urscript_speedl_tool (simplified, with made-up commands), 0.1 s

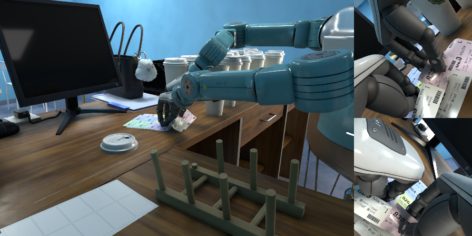R 0 249 838, -3 100 0, -96 -3 27, 0, tips 16 32 124, 21 47 125, 4 47 126. L -34 268 793, -21 94 28, 56 35 -75, 0, tips 14 -47 122, 22 -47 125, 5 -48 124. Camera 1242, 0 30 95, 100 0 0

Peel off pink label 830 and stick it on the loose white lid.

right: speedl(in_tool([-0.001, 0.005, -0.062, 0.00, 0.00, 0.00]), a=5)
right: rq_move(255)
right: set_thumb([0.000, 0.000, 0.000])
right: set_index([0.000, 0.000, 0.000])
right: set_middle([0.003, 0.010, 0.001])
left: speedl(in_tool([0.000, 0.000, 0.000, 0.00, 0.00, 0.00]), a=5)
left: rq_move(255)
left: set_thumb([0.000, 0.000, 0.000])
left: set_index([0.000, 0.000, 0.000])
left: set_middle([0.000, 0.000, 0.000])
